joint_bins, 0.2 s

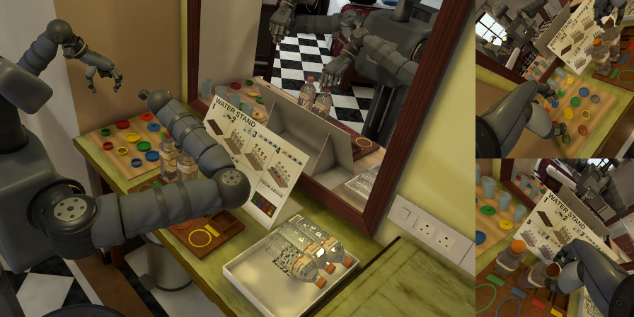R joints 92 27 -76 113 61 -97 79, 510 -39 218, -1 0 -100, 100 3 -1, 24, tips 15 20 124, 15 74 125, 6 44 72, -10 40 63, -22 40 56. L joints 51 63 -9 120 84 -101 15, 447 318 278, 0 0 -100, -90 43 0, 53, tips 15 -13 124, 24 -80 125, 6 -81 125, -10 -40 66, -22 -39 60. Torso joints 646. Base. Camera -126 -820 966, 59 53 -62, 71 -70 7

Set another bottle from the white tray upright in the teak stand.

130 128 130 127 131 126 127 65 128 128 128 128 128 128 128 128 129 128 127 129 128 129 129 128 128 128 128 128 128 128 139 128 128 128 128 128 128 128 128 128 128 128 128 128 128 128 128 128 128 128
